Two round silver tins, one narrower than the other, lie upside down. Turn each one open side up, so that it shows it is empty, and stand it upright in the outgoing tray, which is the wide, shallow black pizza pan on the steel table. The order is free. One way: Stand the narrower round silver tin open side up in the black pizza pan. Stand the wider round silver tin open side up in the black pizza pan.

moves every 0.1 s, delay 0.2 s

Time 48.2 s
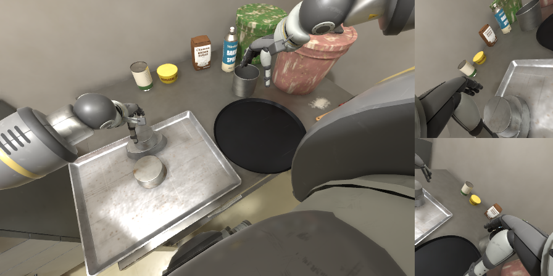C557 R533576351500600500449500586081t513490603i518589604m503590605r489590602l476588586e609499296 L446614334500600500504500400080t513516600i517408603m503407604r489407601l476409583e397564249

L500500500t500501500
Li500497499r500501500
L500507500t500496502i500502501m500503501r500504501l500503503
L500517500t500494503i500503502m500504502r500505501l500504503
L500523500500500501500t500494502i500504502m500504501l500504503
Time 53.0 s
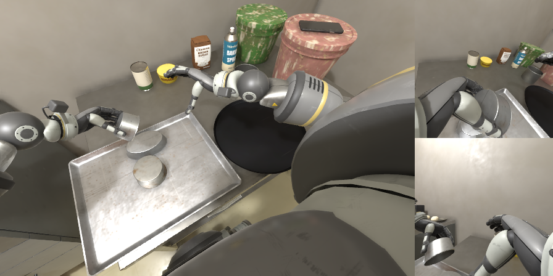C557 R477585338419556484453454575081t513481599i518597599m503599601r489599597l476596579e596578299 L440599325582556511529476407069t513502606i517420606m503419606r489423602l477422591e387568223

R474508485499496517500l500499500 L494494493499494481500
R475509485499496517500 L494495493499494482500
R474509486498496518500 L495494493499493482500
R474508486498496518500l500500501 L495494493499493482500
R475507486498496517500l500501500 L495495493499494483500
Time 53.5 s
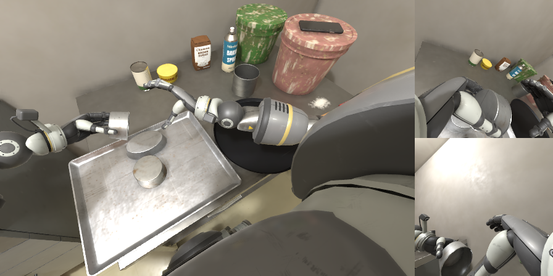C557 R462588330406526476465442574081t513480599i518597599m503599601r489599597l476595580e585585302 L437594322594526521530464412069t513502606i517420606m503419606r489423602l477422591e388573214

R477507486499497516500 L496495494499495484500
R482506489499497512500 L497496495499496487500
R487504493499498508500 L498497496500496491500t499486501i499509501m501506500r501502501
R494502497500499504500 L499498498500498495500
hold
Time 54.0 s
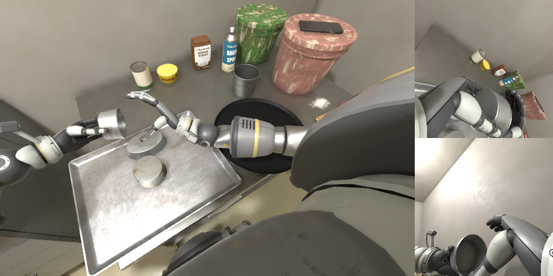C557 R452591323405501470476437573081t513480599i517597599m503599601r489599597l476596579e572592303 L435591319595501530528455415069t513501606i517420606m503419606r489423602l477422591e390577207

hold
hold
R493500498t500503501i500500501m500496502r500498501l500498501
R486500496t500506503i500496503m500493504r500495503l500495504 Lt501485502r500501500
R483500494i500495503
